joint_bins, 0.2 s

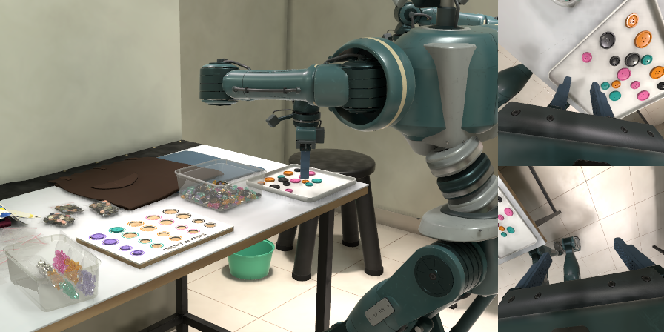R joints 108 73 -92 124 -77 100 -125, 352 -298 221, 0 0 -100, -5 -100 0, 110. L joints 86 27 -100 114 82 -81 133, 363 58 59, -1 0 -100, 71 -71 -1, 35. Torso joints 306. Base. Camera -876 1333 602, 72 -63 -29, -66 -75 1

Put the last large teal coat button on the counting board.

128 128 128 128 128 128 128 255 124 100 131 96 130 127 131 80 128 128 128 128
